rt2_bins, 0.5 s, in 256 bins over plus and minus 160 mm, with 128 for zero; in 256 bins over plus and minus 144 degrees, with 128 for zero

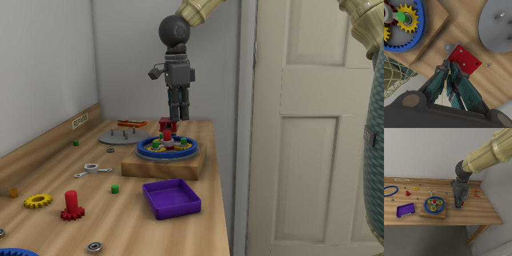R 633 -259 93, -4 -3 -100, 51 -86 1, 6. Camera 392 642 295, 21 -94 -25, -98 -22 0

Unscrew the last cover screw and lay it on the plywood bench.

0 134 123 128 128 128 162 255
